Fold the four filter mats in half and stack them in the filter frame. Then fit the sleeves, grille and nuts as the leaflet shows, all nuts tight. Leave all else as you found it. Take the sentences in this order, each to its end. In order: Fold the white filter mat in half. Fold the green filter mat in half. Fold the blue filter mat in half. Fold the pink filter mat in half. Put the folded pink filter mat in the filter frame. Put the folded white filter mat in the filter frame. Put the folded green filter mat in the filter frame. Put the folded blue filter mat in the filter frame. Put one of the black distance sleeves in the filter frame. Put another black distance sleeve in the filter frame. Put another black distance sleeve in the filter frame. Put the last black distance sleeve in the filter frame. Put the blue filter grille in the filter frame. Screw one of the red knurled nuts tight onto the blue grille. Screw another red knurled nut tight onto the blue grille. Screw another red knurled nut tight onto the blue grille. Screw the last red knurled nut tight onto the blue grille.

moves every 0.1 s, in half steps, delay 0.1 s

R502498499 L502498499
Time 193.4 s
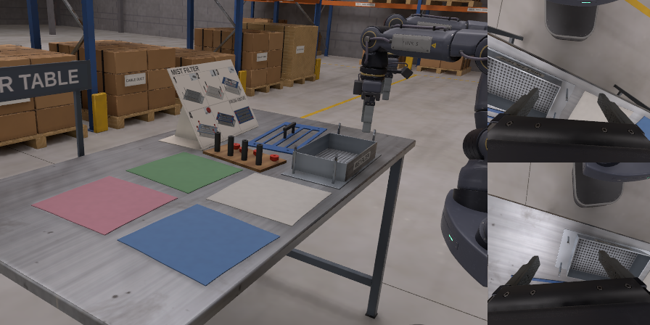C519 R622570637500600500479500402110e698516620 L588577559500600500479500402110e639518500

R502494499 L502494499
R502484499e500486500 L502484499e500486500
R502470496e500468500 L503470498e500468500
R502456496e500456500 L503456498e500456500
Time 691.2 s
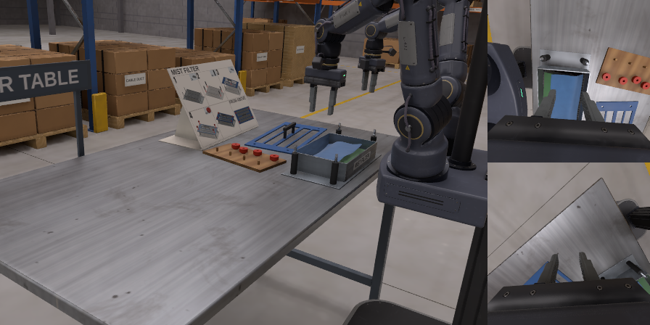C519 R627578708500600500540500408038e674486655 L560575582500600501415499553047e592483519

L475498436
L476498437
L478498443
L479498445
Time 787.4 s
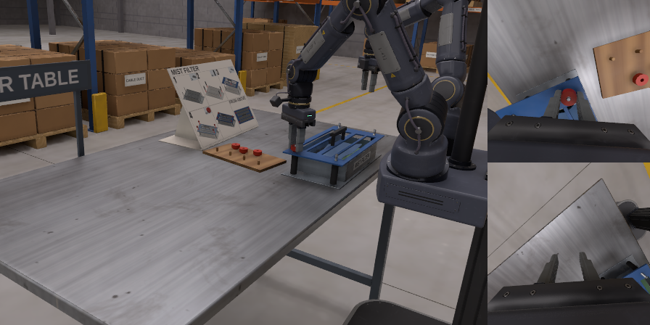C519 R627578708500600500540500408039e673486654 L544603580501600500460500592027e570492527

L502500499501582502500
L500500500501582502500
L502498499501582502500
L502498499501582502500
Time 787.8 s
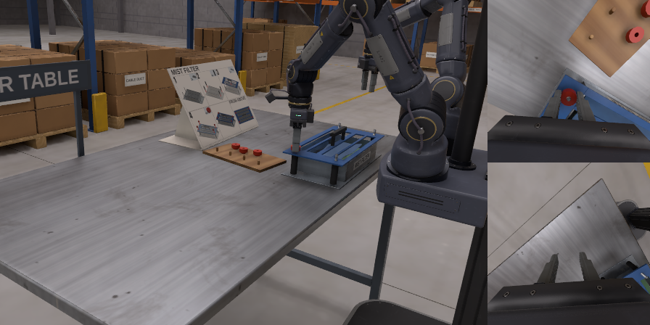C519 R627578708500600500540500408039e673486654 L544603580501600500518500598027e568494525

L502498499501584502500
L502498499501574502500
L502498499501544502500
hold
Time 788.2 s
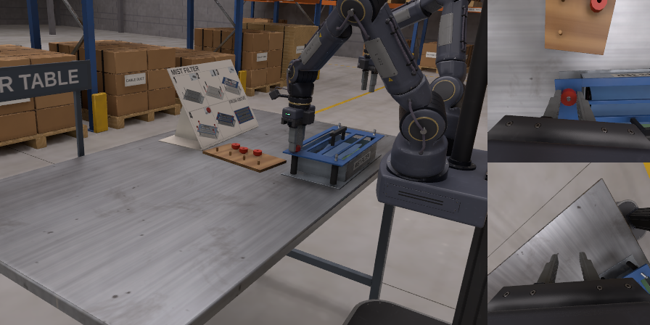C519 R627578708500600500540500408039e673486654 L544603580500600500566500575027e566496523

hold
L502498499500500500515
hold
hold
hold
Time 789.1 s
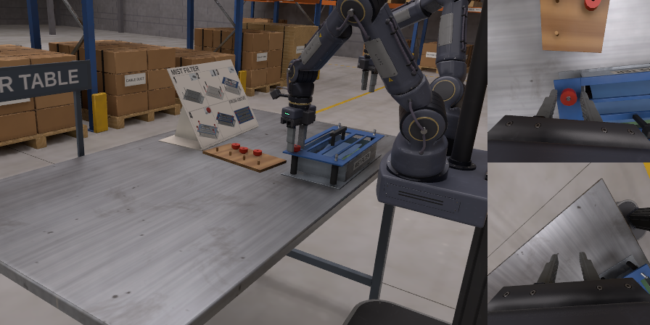C519 R627578708500600500540500408039e673486654 L544603580500600500567500574042e566496522

L502500499500398500500
L500498497500380500500
L502498496500374497500
L502498499500376497500
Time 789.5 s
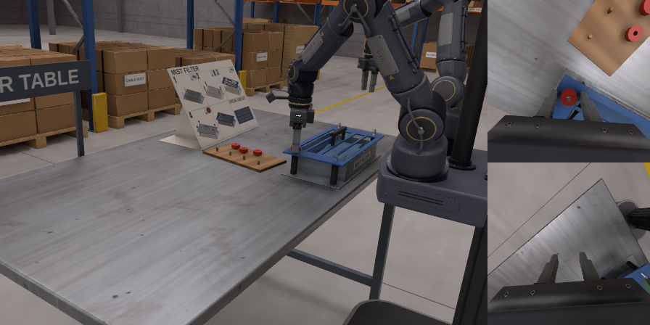C519 R627578708500600500540500408039e673486654 L544603580500600500502500600042e568494525

L503498500500376500500
L503498500500376500500
L502500499499376498500
L500500497499378498500
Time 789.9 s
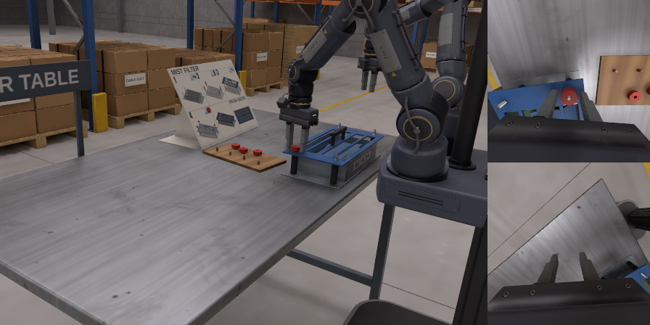C519 R627578708500600500540500408039e673486654 L544603580501600501423500564042e571491528

L500500497499374498500
L502498499500374500500
L502498499500376500500
L502498499502376499500
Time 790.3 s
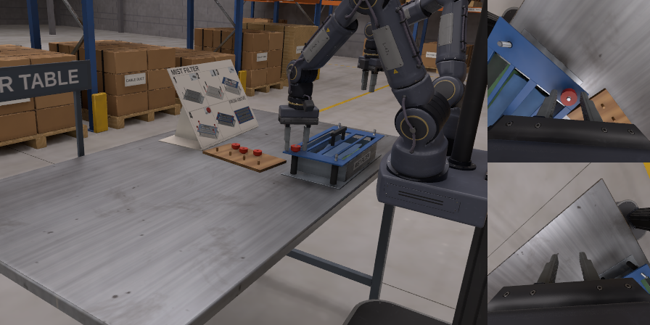C519 R627578708500600500540500408039e673486654 L544603580501600501402501480042e574490532

L502500499502390499500
L502500499500434500500
hold
L500498497500498500500
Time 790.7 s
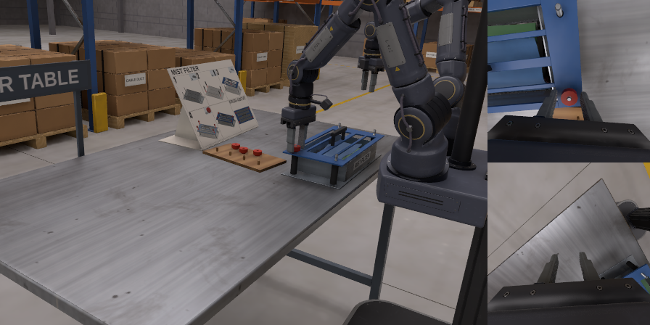C519 R627578708500600500540500408039e673486654 L544603580500600502432501427042e577488535

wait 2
L502500499500500500495
hold
L502500499500500500495
hold
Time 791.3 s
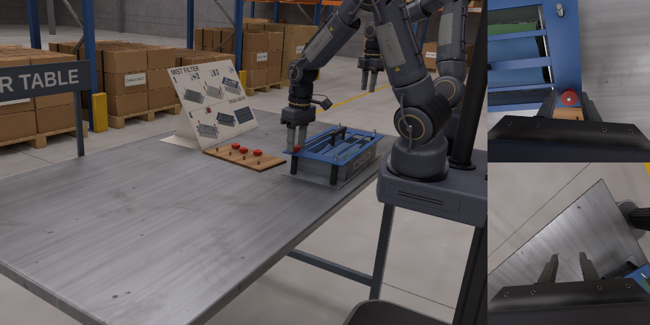C519 R627578708500600500540500408039e673486654 L544603580500600502432502426042e577488535

L502498499500500500495
hold
L500498497500500500495
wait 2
L502500499500500500495
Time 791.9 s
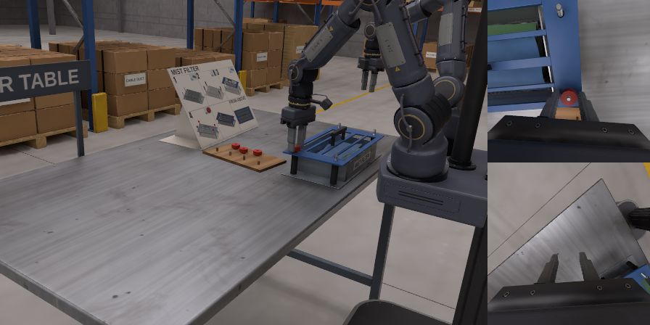C519 R627578708500600500540500408039e673486654 L544603580500600502432502426032e577488535

hold
L502500499500500500495
hold
L502498499500500500495
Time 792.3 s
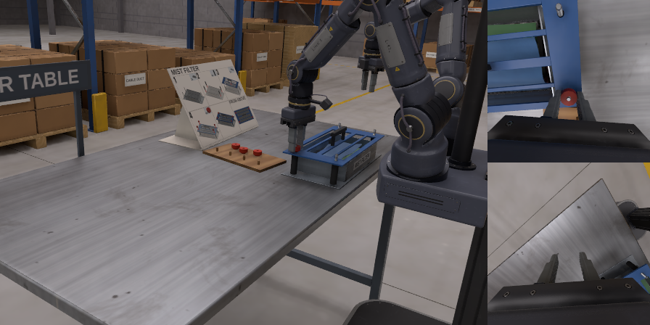C519 R627578708500600500540500408039e673486654 L544603580500600502432501426028e577488536

hold
L502498499500500500495
hold
hold
L502498499502500499504
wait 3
L502498499500500500500
hold
hold
L502498499500510500500
L502498499501540502500
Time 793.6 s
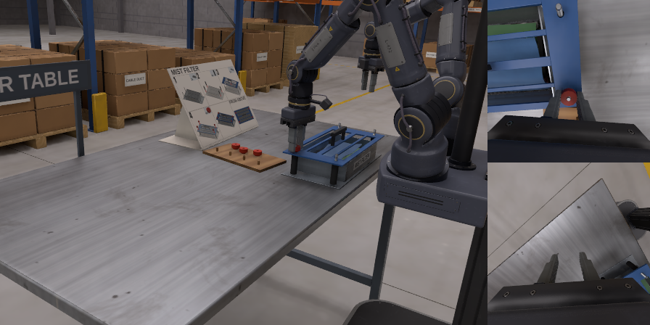C519 R627578708500600500540500408039e673486654 L544603580501600502432502427027e577488536

L502498499501568502500
L502498499501582502500
L502498499500582500500
L502498499501582502500
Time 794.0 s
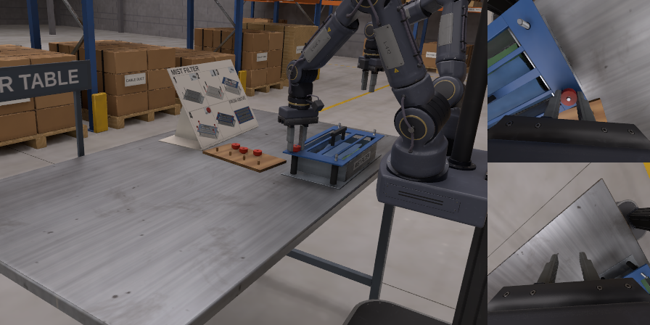C519 R627578708500600500540500408039e673486654 L544603580501600502406501467027e575489534

L502498499501582502500
L502498499501582502500
L502498499501582502500
L502498499501584502500
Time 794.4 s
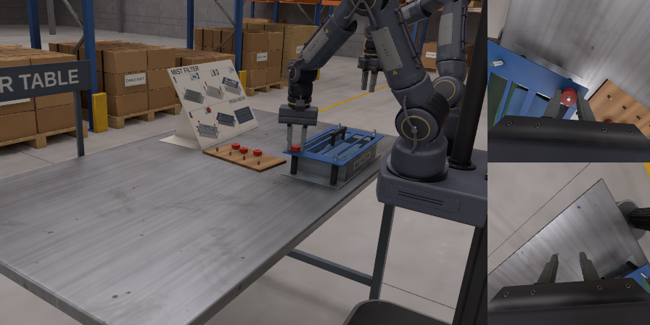C519 R627578708500600500540500408039e673486654 L544603580501600501403501525027e573490531

L502498499500584503500
L502498499500584503500
L502498499501584502500
L502498499500496500500
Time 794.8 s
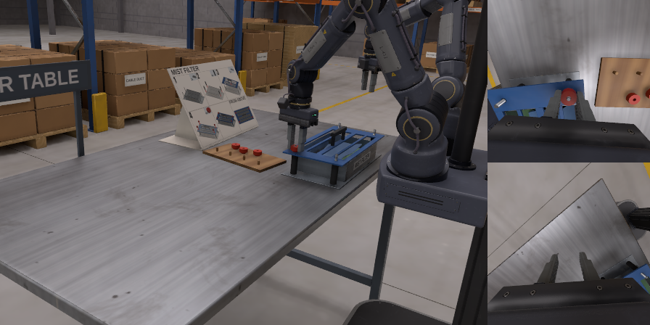C519 R627578708500600500540500408039e673486654 L544603580501600500433500574028e571492529

L502500499500464500504
hold
L502500499500498500504
hold
L502498499500500500515
hold
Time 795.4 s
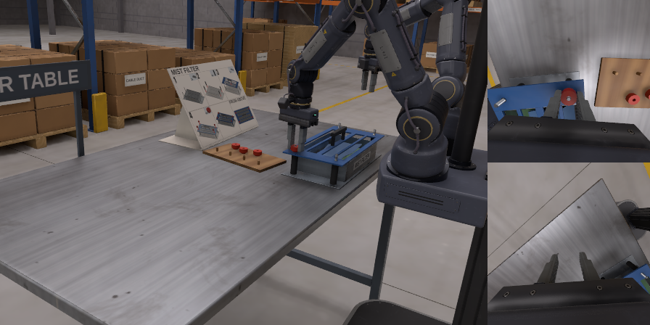C519 R627578708500600500540500408039e673486654 L544603580501600501427500569027e571492529

hold
hold
hold
hold
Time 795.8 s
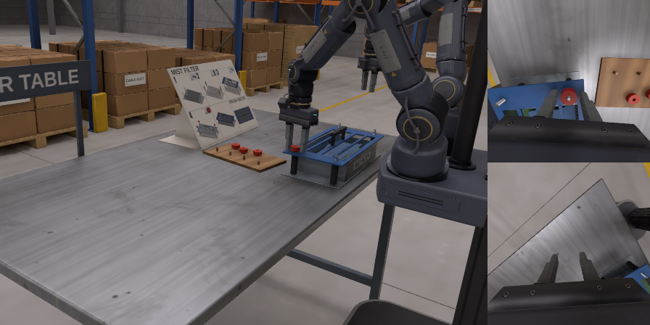C519 R627578708500600500540500408039e673486654 L544603580501600500427500569042e571492529

L500500497500486500500
L500500497500444500500
L502500499500406500500
L502498499500386500500
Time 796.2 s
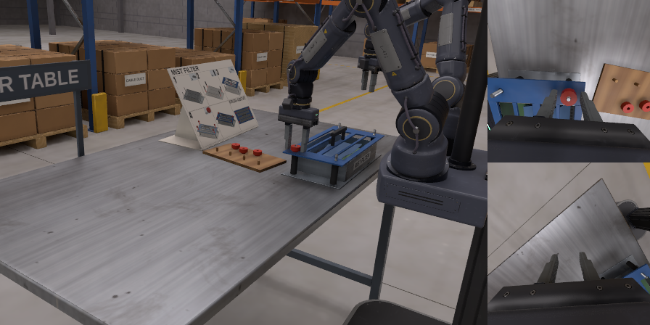C519 R627578708500600500540500408039e673486654 L544603580501600501412500547042e572491529

L502498499502386499500
L502498499502398499500
L502500499499438498500
hold
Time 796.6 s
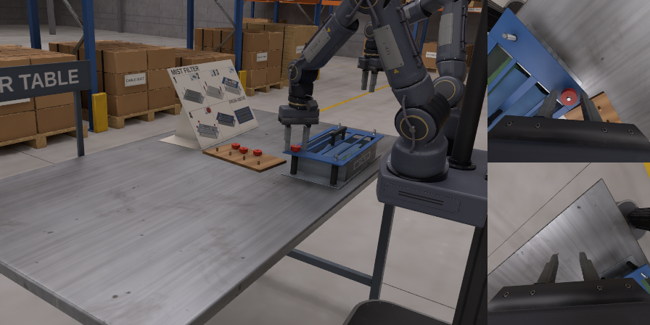C519 R627578708500600500540500408039e673486654 L544603580500600501403501474042e575489532

L502500496500498500500
hold
hold
hold
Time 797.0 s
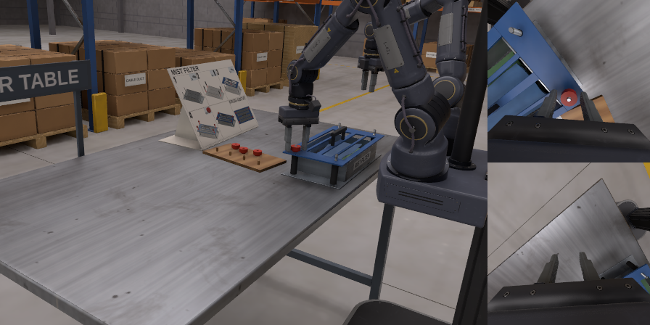C519 R627578708500600500540500408039e673486654 L544603580501600501404501471042e575489533

L500498500500500500495
hold
L502498499500500500495
L503500498500500500495
hold
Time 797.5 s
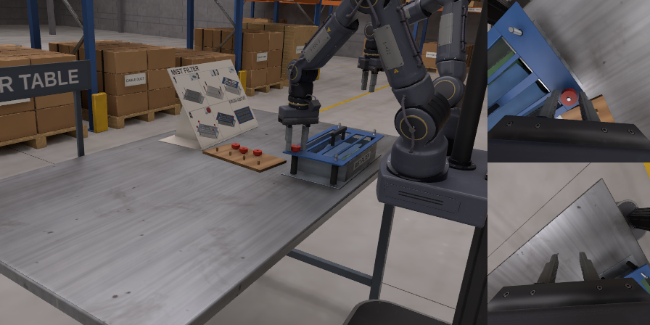C519 R627578708500600500540500408039e673486654 L544603580501600501404501471037e575489533

L502500499500500500495
L502498499500502500495
hold
L502498499500500500495
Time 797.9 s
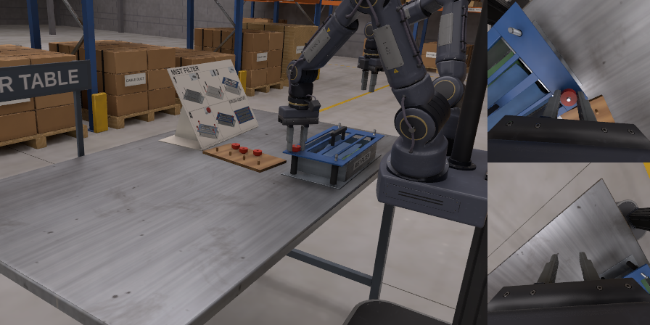C519 R627578708500600500540500408039e673486654 L544603580501600501404501472030e575489533

hold
L502498499500500500495
L502498499500500500504
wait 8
L502498499502502499500
L502498499502510499500
L502498499500518500500
L502498499501522502500
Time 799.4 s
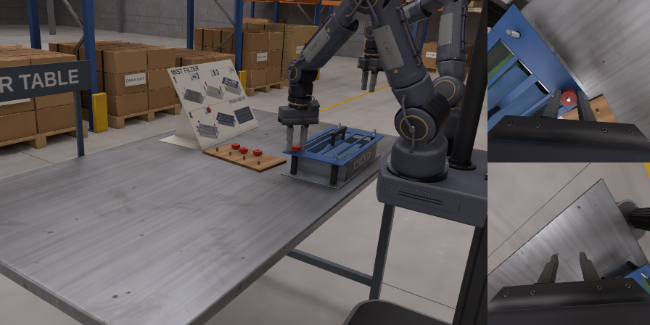C519 R627578708500600500540500408039e673486654 L544603580501600501403501476029e575489533

L502498499501524502500
L502498499500524500500
L502498499500522500500
L502500499500522500500
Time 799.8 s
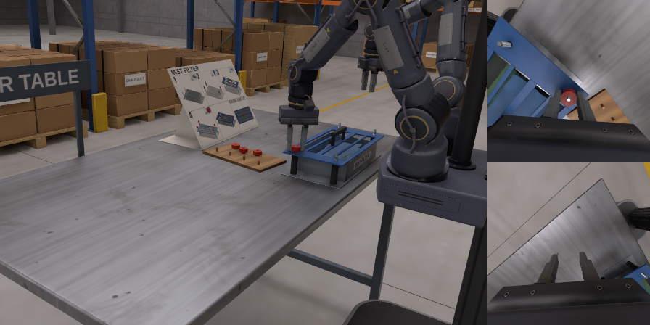C519 R627578708500600500540500408039e673486654 L544603580501600501400501492028e574490532

L502500499500522500504
L502500499500524500500
L502500499500524500500
L502498499500520500500
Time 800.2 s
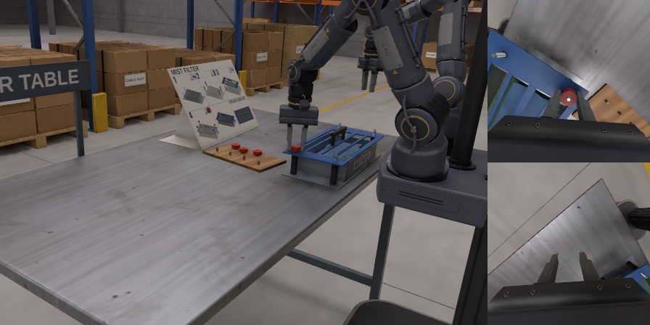C519 R627578708500600500540500408039e673486654 L544603580501600501400501508028e573490532

L502498499500514500500
L502498499500512500504
L502498499500510500500
L502498499500498500500
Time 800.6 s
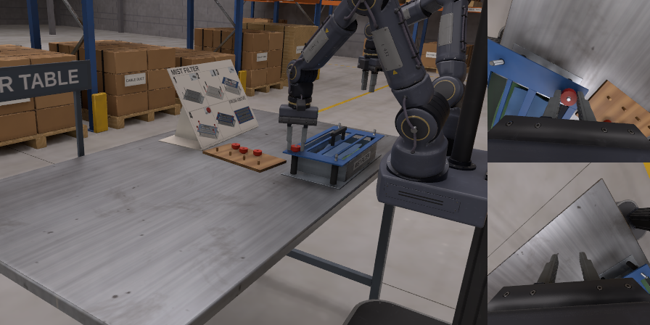C519 R627578708500600500540500408039e673486654 L544603580501600500401501517029e573490531

hold
hold
hold
hold
L502498499500500500514
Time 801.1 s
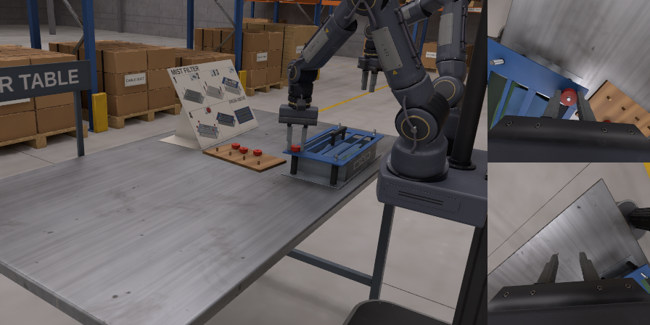C519 R627578708500600500540500408039e673486654 L544603580501600500401501515029e573490531

hold
hold
hold
hold
L500500497500484500500
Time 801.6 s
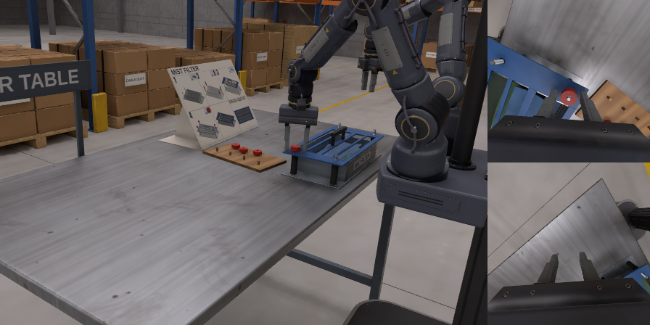C519 R627578708500600500540500408039e673486654 L544603580501600500401501515043e573490531

L502500499500440500500
L502500499500412500500
L502498499500438500500
L502498499500478500500
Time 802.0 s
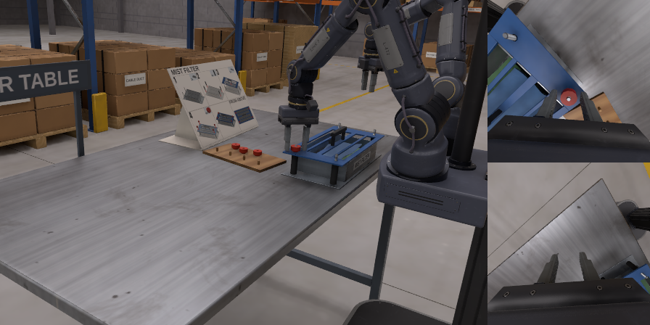C519 R627578708500600500540500408039e673486654 L544603580501600501403501474043e574489533

hold
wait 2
L503500498500500500460
L503500498500500500460
L500498497500500500460
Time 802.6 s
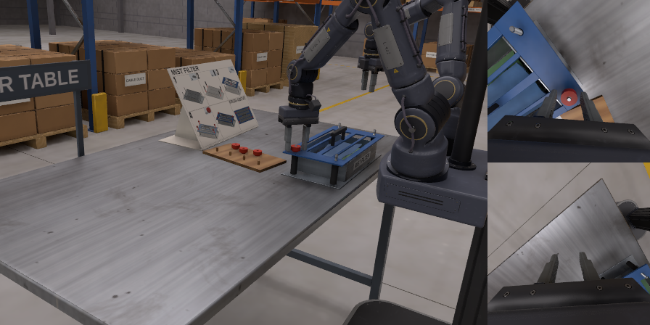C519 R627578708500600500540500408039e673486654 L544603580501600500405501470043e575489533

hold
L502498499500500500464
hold
hold
L502500499
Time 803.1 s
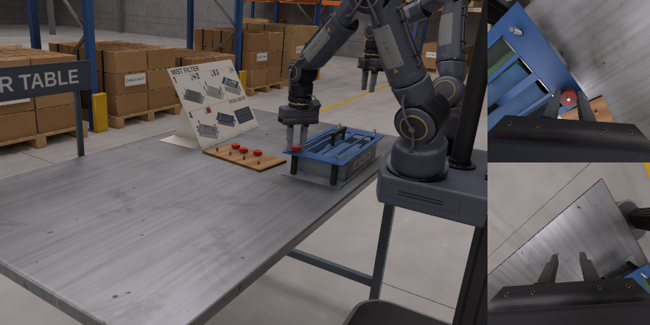C519 R627578708500600500540500408039e673486654 L544603580501600500405501470029e575489533

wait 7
L502498499502502499500
L502498499502510499500
L502498499500520500500
L502498499500524500500
L502500499500524500500
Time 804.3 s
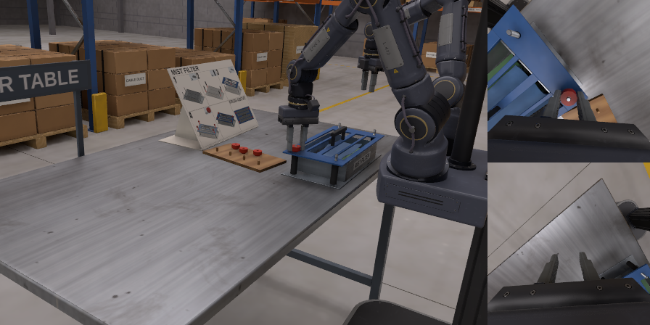C519 R627578708500600500540500408039e673486654 L544603580501600500403501477029e574489533

L502500499501522502500
L502500499501522502500
L502498499500522500500
L500498497500522500500
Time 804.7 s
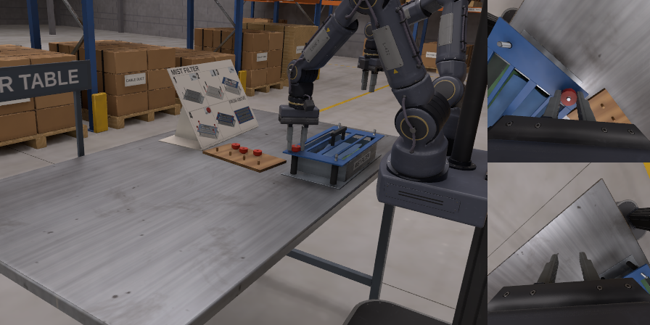C519 R627578708500600500540500408039e673486654 L544603580500600501400500493028e574490532

L500498497500524500500
L502498499500526500500
L502498499500520500500
L502498499500516500500
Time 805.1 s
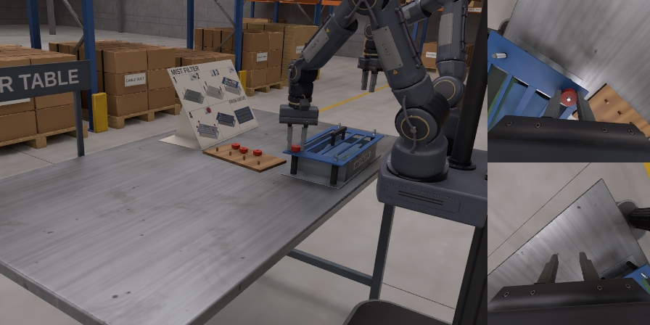C519 R627578708500600500540500408039e673486654 L544603580500600500400500508027e573490532

L502498499500512500500
L502498499500498500500
hold
hold
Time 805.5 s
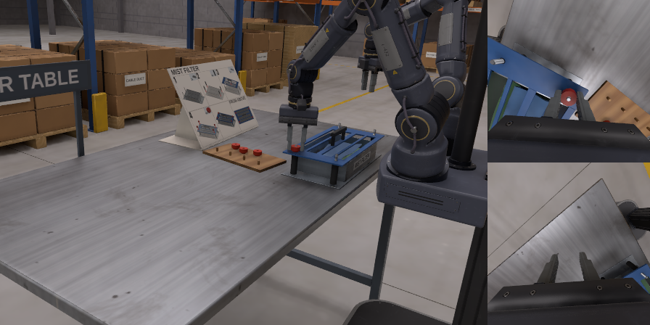C519 R627578708500600500540500408039e673486654 L544603580500600500401500514027e573490531

hold
hold
L502498499500498500515
hold
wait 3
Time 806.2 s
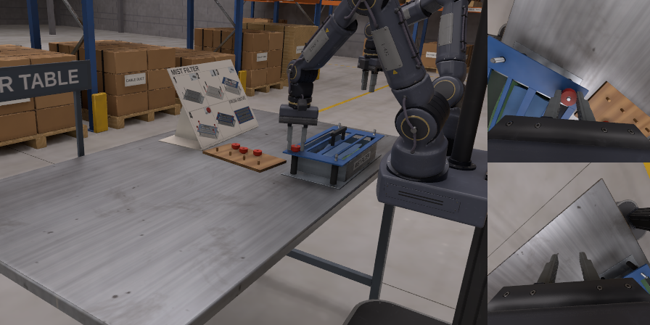C519 R627578708500600500540500408039e673486654 L544603580500600500401500512031e573490531

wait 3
L500500497500500500495
hold
L502500499500500500495
hold
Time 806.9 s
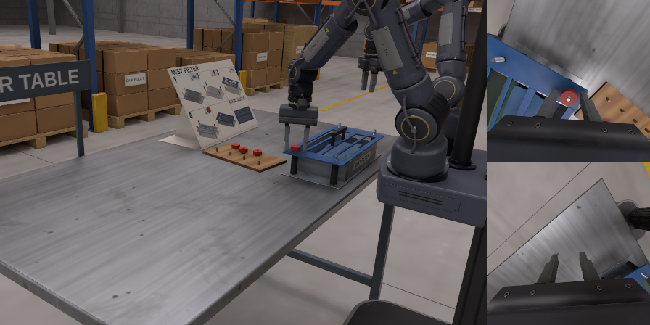C519 R627578708500600500540500408039e673486654 L544603580501600500401501512042e573490532

L502498499500500500495
hold
hold
L502500499501500502495
L502500499501500502495
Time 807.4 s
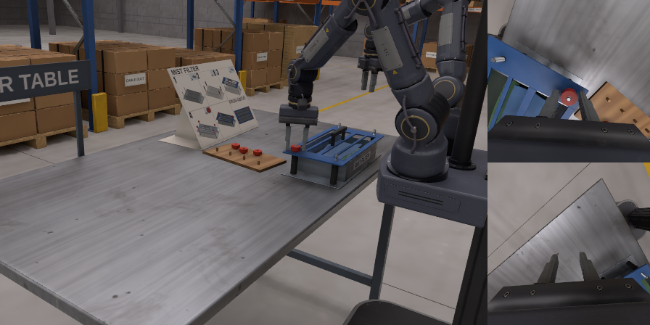C519 R627578708500600500540500408039e673486654 L544603580501600500401501512034e573490532

L502498499500500500495
L500498497500500500495
hold
hold
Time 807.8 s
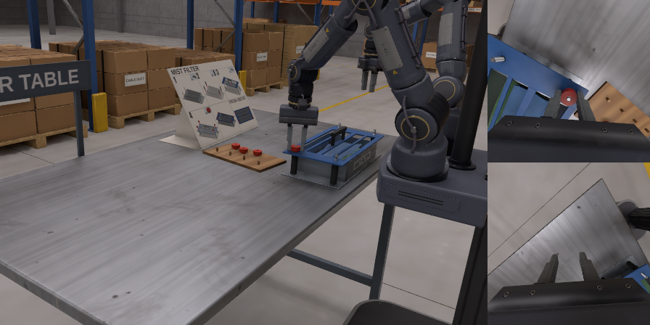C519 R627578708500600500540500408039e673486654 L544603580500600500401500512028e573490531

L502498499500500500495
L502498499500500500504
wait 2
L502498499500506500500
L502498499500518500500
L502498499500530500500
L502498499500534500500
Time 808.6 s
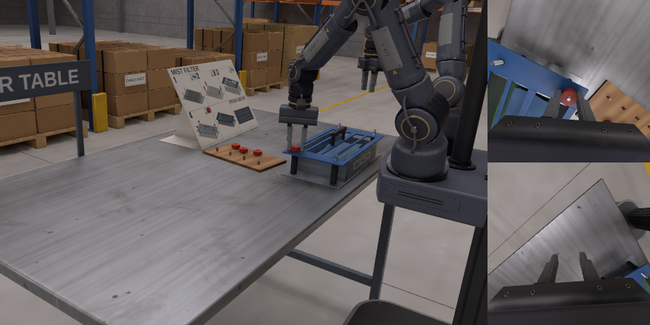C519 R627578708500600500540500408039e673486654 L544603580500600500402500519028e573490531

L500500497500534500504
L502500499500528500500
L502500499500520500504
L502500499500514500500
